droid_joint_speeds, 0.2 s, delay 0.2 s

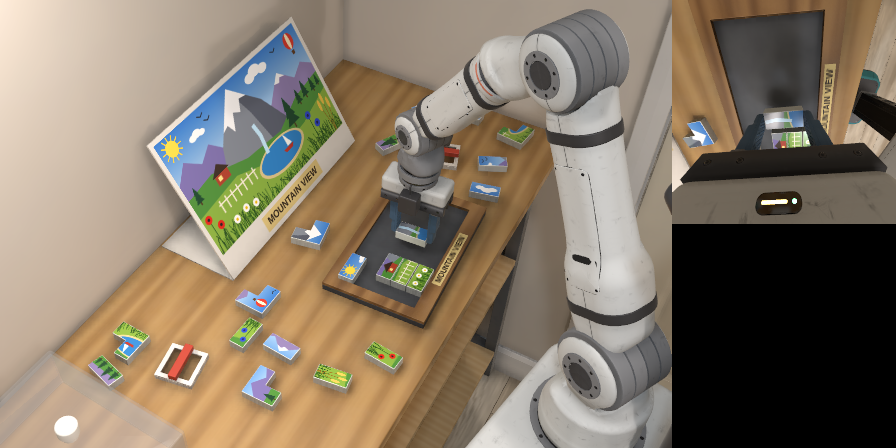R joints 16 21 123 0 36 59, 470 -119 63, 0 0 -100, -97 -26 0, 55. Torso joints 493. Base. Camera -88 724 1136, 45 -52 -73, -75 -66 0

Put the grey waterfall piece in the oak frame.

[0.01, 0.02, 0.00, 0.00, -0.02, -0.01, 0.55, 0.000, 0.000, 0.000, 0.00]
